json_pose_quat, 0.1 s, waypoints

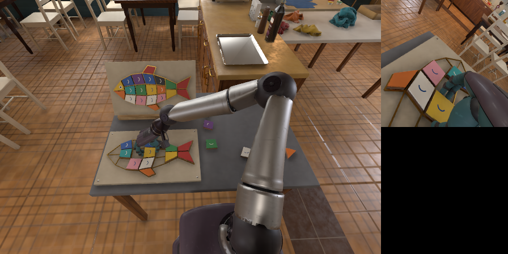R 414 317 33, -1 1 -100, -11 99 1, 49, tips 15 13 125, 24 78 126, 6 77 126, -10 42 56, -22 42 51. Base. Head -3 52. Camera 18 151 704, 62 -3 -79, -5 -100 0
{"arm": {"position": [0.414, 0.317, 0.033], "rotation": [0.005, 0.054, -0.999, -0.003], "gripper": 0.049, "thumb": [0.015, 0.013, 0.125], "index": [0.024, 0.078, 0.126], "middle": [0.006, 0.077, 0.126], "ring": [-0.010, 0.042, 0.056], "little": [-0.022, 0.042, 0.051]}, "base": [0.000, 0.000, 0.000], "head": [-0.049, 0.903]}

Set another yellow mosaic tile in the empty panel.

{"arm": {"position": [0.414, 0.317, 0.048], "gripper": 0.048, "thumb": [0.015, 0.018, 0.125], "index": [0.024, 0.075, 0.126], "middle": [0.007, 0.075, 0.126], "ring": [-0.010, 0.040, 0.066], "little": [-0.021, 0.039, 0.060]}, "head": [-0.052, 0.902]}
